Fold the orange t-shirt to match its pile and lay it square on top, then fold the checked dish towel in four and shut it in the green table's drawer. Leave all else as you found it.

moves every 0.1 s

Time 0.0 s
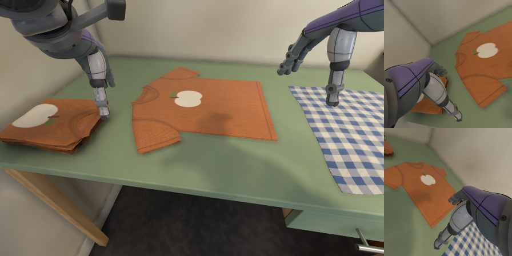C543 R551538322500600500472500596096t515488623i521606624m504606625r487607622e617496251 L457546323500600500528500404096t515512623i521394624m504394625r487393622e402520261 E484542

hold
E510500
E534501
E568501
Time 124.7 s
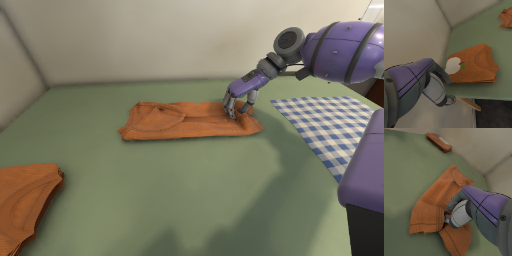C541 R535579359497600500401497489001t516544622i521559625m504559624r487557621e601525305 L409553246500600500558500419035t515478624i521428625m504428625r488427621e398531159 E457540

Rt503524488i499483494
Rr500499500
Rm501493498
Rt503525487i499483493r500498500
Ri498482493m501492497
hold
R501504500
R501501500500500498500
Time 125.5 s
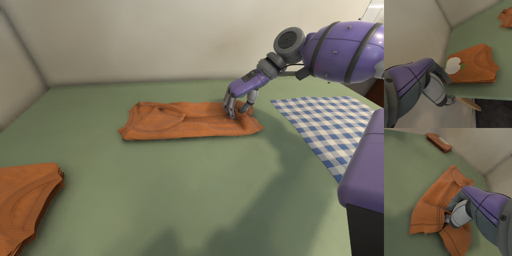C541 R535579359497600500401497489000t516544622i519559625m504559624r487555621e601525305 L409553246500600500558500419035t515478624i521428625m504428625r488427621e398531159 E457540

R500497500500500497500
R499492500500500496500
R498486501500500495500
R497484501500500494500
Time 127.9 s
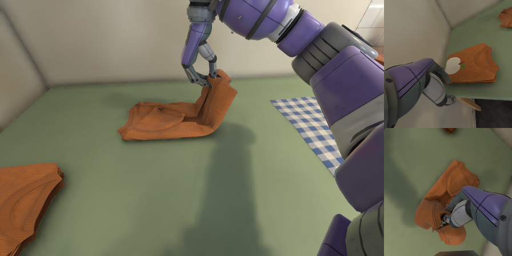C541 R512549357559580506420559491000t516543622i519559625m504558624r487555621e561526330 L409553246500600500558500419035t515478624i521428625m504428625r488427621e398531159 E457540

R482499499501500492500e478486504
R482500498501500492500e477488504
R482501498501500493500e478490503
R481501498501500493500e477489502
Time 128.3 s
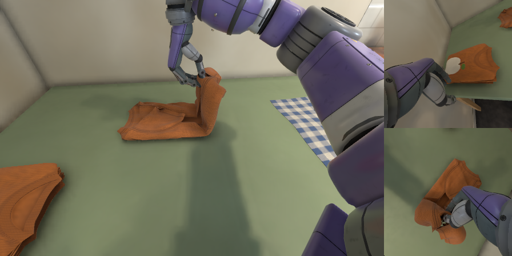C541 R504549356568573507427568492000t516543622i519559625m504558624r487555621e552521331 L409553246500600500558500419035t515478624i521428625m504428625r488427621e398531159 E457540

R481501498501500493500e476489501 Le500498499
R481502498501500493500e476489500
R482503498501500493500e474491500
R483501499501500494500e476491499
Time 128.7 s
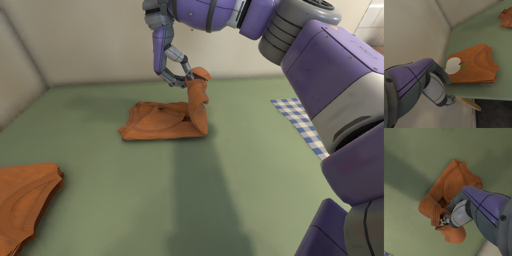C541 R497549355575566508435575493000t516543622i519559625m504558624r487555621e542516331 L409553246500600500558500419035t515478624i521428625m504428625r488427621e399530159 E457540

R486503499500500495500e479495499
R488501499500499497500e486495498
R492501499500499498500e491495498
R496500499501500499500
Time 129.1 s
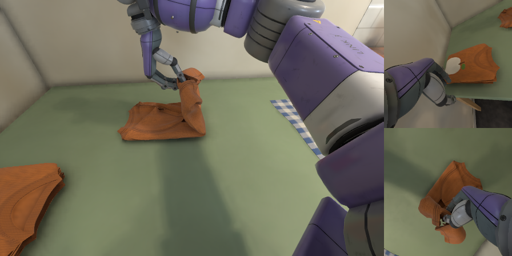C541 R492550355579561508439579493000t516543622i519559625m504558624r487555621e535514330 L409554246500600500558500419035t515478624i521428625m504428625r488427621e399530159 E457540

R499500500
hold
hold
hold
R498501500
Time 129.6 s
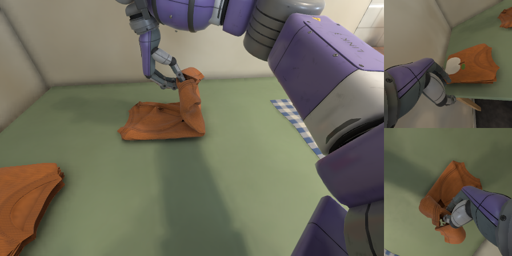C541 R492550355579561508439579494000t516543622i519559625m504558624r487555621e535514330 L409553246500600500558500419035t515478624i521428625m504428625r488427621e399530159 E457540

R495502499499500499500e493497499
R492503499e491495498
R490504499500500498500e489494497
R488506499e487495497
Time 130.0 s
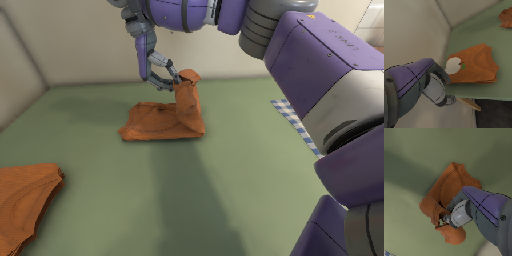C541 R489551355580560508440580493000t516543622i519559625m504558624r487555621e532512330 L409554246500600500558500419035t515478624i521428625m504428625r488427621e399530159 E457540

R487507499501500498500e487499497
R487506499e485499498
R488507499500499499500e487498497
R488508499500499498500
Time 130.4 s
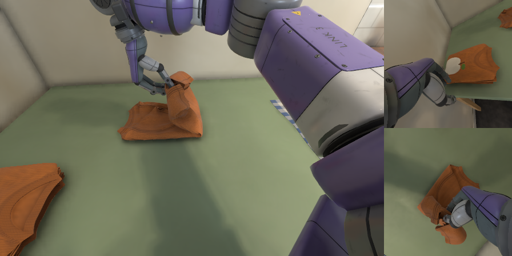C541 R484554354581558509442581493000t516543622i519559625m504558624r487555621e526511328 L409553246500600500558500419035t515478624i521428625m504428625r488427621e399530159 E457540

R488508499
R488508499500500499500
R489508499500500499500
R489509499
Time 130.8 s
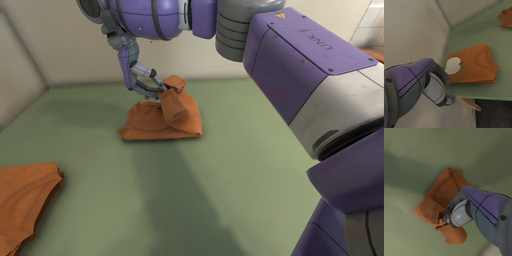C541 R479557354582556509444583493000t516543622i519559625m504558624r487555621e520512327 L409553246500600500558500419035t515478624i521428625m504428625r488427621e399530159 E457540

R489509499500500498500
R490510498
R490509499501500499500
R490510499501500499500
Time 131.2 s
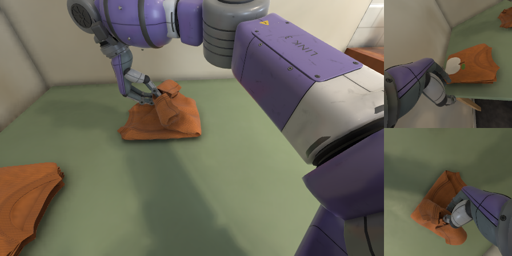C541 R475561353583555509446584494000t516543622i519559625m504558624r487555621e515515326 L409553246500600500558500419035t515478624i521428625m504428625r488427621e399530159 E457540

R491511499
R491511499500500499500
R493509500500500499500
R494507499
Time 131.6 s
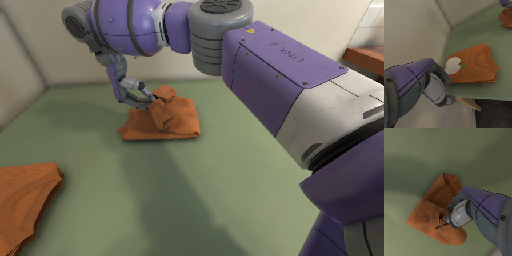C541 R472564353584554509447584494000t516543622i519559625m504558624r487555621e510517325 L409553246500600500558500419035t515478624i521428625m504428625r488427621e399530159 E457540

R496505499
R498503500
hold
hold
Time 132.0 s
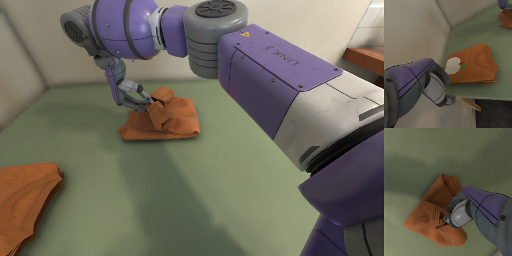C541 R470566353584553509447585494000t516543622i519559625m504558624r487555621e509518324 L409553246500600500558500419035t515478624i521428625m504428625r488427621e399530159 E457540

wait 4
R499501500
R497501499
R495502499500500501500
R494502499
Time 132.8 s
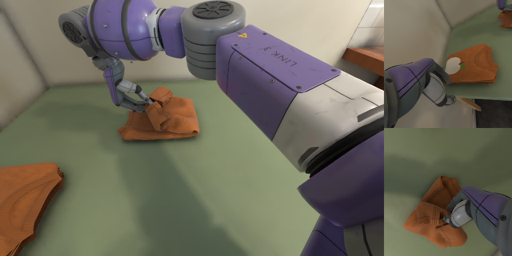C541 R469567353584554509446584494000t516543622i519559625m504558624r487555621e508518324 L409553246500600500558500419035t515478624i521428625m504428625r488427621e399530159 E457540

R494503499500500502500
R493503499
R494503499
R496502499500500501500
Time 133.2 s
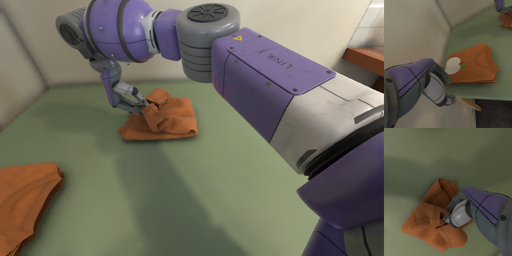C541 R467568352583555509445583494000t516543622i519559625m504558624r487555621e506519323 L409553246500600500558500419035t515478624i521428625m504428625r488427621e399530159 E457540

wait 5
Rt503525488
Rt503523489i501484494m500494498
R499500501t503522489
Rt502515493i501487495m500495498
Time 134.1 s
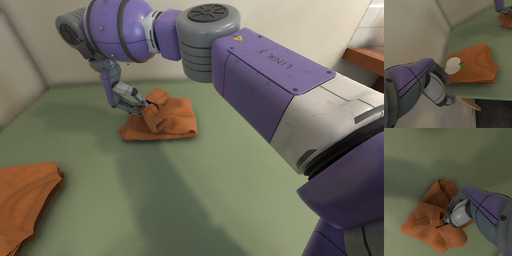C541 R466568352582556509445583494000t516544622i520559625m504558624r487555621e506519323 L409553246500600500558500419035t515478624i521428625m504428625r488427621e399530159 E457540

R499500500t500501499i501496498m500499500r500504500
R499499500500500501500t499491502i500501500m500502501r500506500
R498499500t498489502i500502500m500503501
R498499500500500502500t498487502i500505501m500505501r500505500
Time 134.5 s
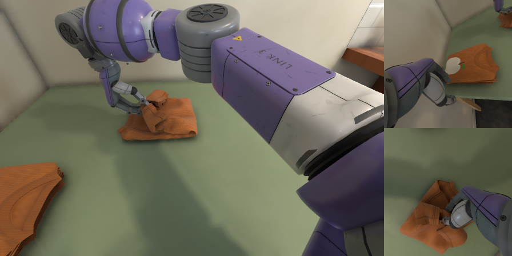C541 R466568352582557509444582494008t515536624i521559625m504560625r487560621e506519323 L409553246500600500558500419035t515478624i521428625m504428625r488427621e399530159 E457540

R497499500500500502500t499494501i500503501m500503501r500502500
R495498500500500504500t500496500i500504500m500504500r500504500
R492498499500500505500t501499500i500502500m500502500r500502500
R487497499499500508500t501497500i500504500m500503500r500504500
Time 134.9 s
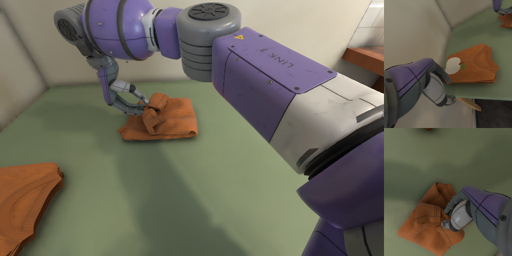C541 R464567352579561509440580494020t515529625i521564625m504565625r487565621e506519323 L409553246500600500558500419035t515478624i521428625m504428625r488427621e399530159 E457540

R483496498499500511500t500498500i500502500r500502500
R485495498499500513500t500497500i500503500m500503500r500503500e509494503
R490493499499500513500i500501500
R496491500498500513500t500498500i500502500m500502500r500502500
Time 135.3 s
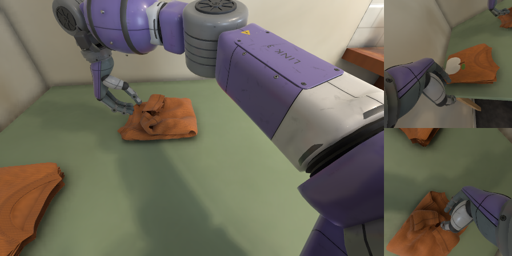C541 R457566351568573508427568492026t515526625i521567626m504568626r487568621e509517324 L409553246500600500558500419035t515478624i521428625m504428625r488427621e399530159 E457540

R500490500498500512500t500498500r500502500
R503487501499500512500i500502500m500501500
R503485500499500512500t500498500m500502500r500502500
R503483500499500512500i500501500r500501500
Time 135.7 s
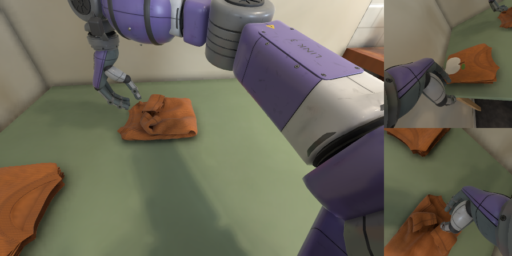C541 R457561351554584507417555491030t515525625i521569626m504569626r487570621e519516327 L409553246500600500558500419035t515478624i521428625m504428625r488427621e399530159 E457540

R503483501499500512500i500501500r500501500
R504483501498500512500t500499500
R504485500498500511500t500498500i500502500m500501500r500501500
R504488500499500511500i500501500
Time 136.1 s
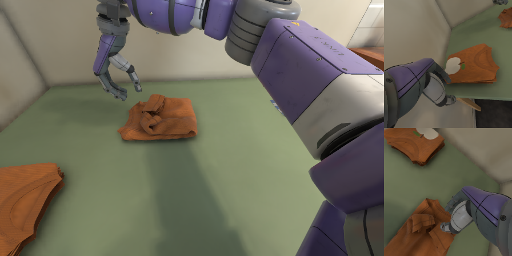C541 R458555351539592505409540490032t515523624i521571626m504571626r487571621e528515330 L409553246500600500558500419035t515478624i521428625m504428625r488427621e399530159 E457540

R505490501499500511500i500502500m500502500r500502500
R509492501499500510500i500501500e527501502
R512493502498500510500t500498500i500502500r500502500
R516493502498500510500i500501500
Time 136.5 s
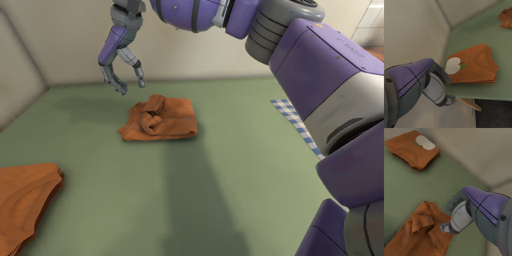C541 R461551352525597503404525489036t515522624i521572626m504572626r487573621e538516331 L409553246500600500558500419035t515478624i521428625m504428625r488427621e399530159 E457540

R520494502499500511500t500498500i500501500m500502500r500501500
R523494502499500511500i500501500r500501500
R525495503499500510500t500498500i500502500r500501500
R524497503498500509500i500501500r500501500
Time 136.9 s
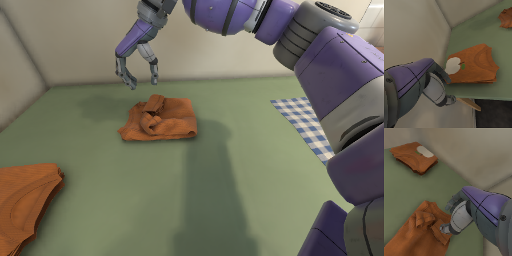C541 R469549353510599502401510489039t514520624i521574626m504574626r487574621e553520331 L409554246500600500558500419035t515478624i521428625m504428625r488427621e399530159 E457540

R523498503499500508500i500501500m500501500r500501500
R519498502499500506500
R514499501499500504500
R507500500
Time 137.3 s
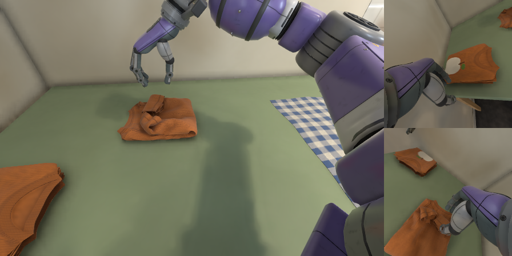C541 R476548354501600500401501489041t514519624i521575626m504575626r487575621e563523329 L409553246500600500558500419035t515478624i521428625m504428625r488427621e399530159 E457540

hold
R500500500500500500500
hold
Rt501501500i500499500m500499500r500499500
R502501501500500502500
R503502503500500503500t500503500i500497500m500497500r500497500
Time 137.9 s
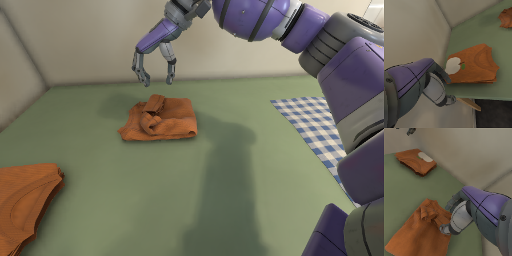C541 R477548354499600500401499489040t515519624i521574626m504575626r487575621e564523329 L409554246500600500558500419035t515478624i521428625m504428625r488427621e399530159 E457540

R506505504499500505500t500506499i500496499m500498499
R507506504499500507500t500502500i500497500m500497500
R508509505499500508500t500503500i500498500m500498500r500497500
R508510505499500508500t501512498i500493499m500496499r500495500
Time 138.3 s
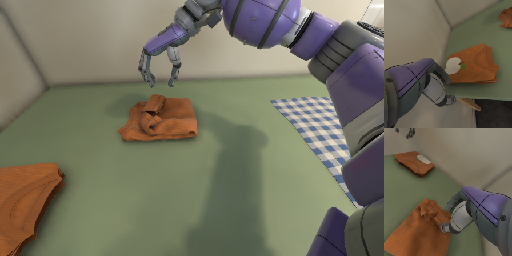C541 R479551355490600499401490489033t515523624i521571625m504571626r487572621e569526327 L409553246500600500558500419035t515478624i521428625m504428625r488427621e399530159 E457540

R508512505499500508500t500503500i500496500m500496500
R507513505499500508500t500503500i500497500m500498500r500495500
R506513505499500507500t501511497i500493498m500495499
R505514504499500507500t500502501i500497500m500496500r500496500
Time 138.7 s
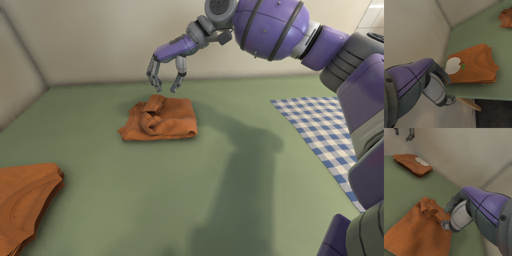C541 R482556357480598498403480489019t516532623i521564625m504567625r487565621e575529325 L409553246500600500558500419035t515478624i521428625m504428625r488427621e399530159 E457540

R504515504499500507500t499499501i500498501m500496500
R503516503500500506500t500499500i500500501m500499500r500497500
R501517503500500505500t500500501m500499500
R500518502499500504500t500503499i500498499r500498500
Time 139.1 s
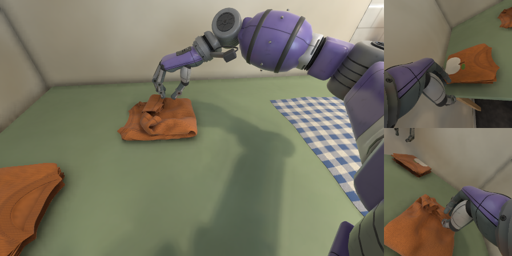C541 R483562359471596497405471489015t515533624i521562625m504564625r487562621e578532323 L409553246500600500558500419035t515478624i521428625m504428625r488427621e399530159 E457540

R500519502499500504500t501512496i500493498m500496499
R500518502500500504500t500501500i500498500m500496500r500499500
R501515501t500502500m500499500r500497500
R500510501500500501500t499494503m500500501r500499500
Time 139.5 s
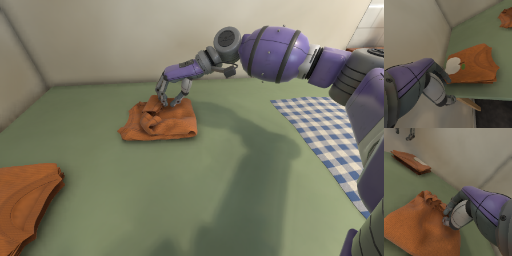C541 R483569359466594497406466489007t516537623i521559625m504560625r487560621e580534322 L409553246500600500558500419035t515478624i521428625m504428625r488427621e399530159 E457540

R500505500t500502500i500498500m500499500r500496500
R500502500t501512496i499492498m500495499r500496500
Rt500498500i500501500m500499500r500501500
hold
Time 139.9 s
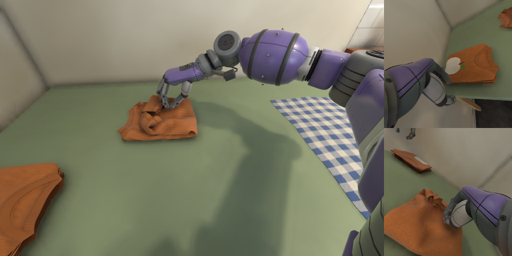C541 R483571360466594496407466489000t516542622i520555624m504557624r487557622e580534322 L409553246500600500558500419035t515478624i521428625m504428625r488427621e399530159 E457540

hold
Ri500501501
hold
R500505500
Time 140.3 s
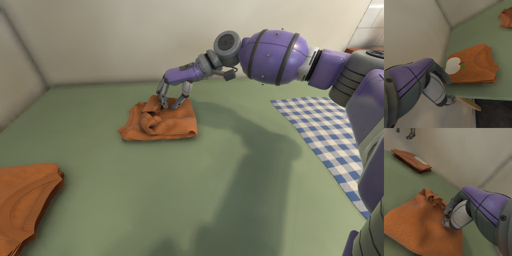C541 R483571360466594496407466490010t515534624i521559626m504559625r487560622e580534322 L409554246500600500558500419035t515478624i521428625m504428625r488427621e399530159 E457540

R499510500
R499513500
R499511500
R499508500
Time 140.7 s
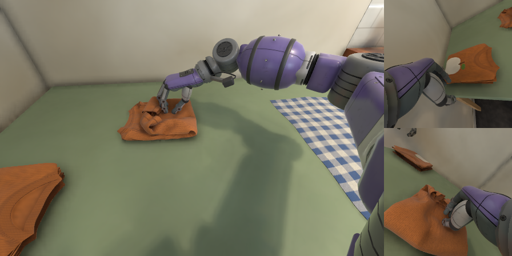C541 R482575360466594496407466490010t515534624i521559626m504559625r487560622e579536322 L409554246500600500558500419035t515478624i521428625m504428625r488427621e399530159 E457540

R499505500
Rt500500501
R500501500
hold
R500502500t500499500
hold
Rt500498500
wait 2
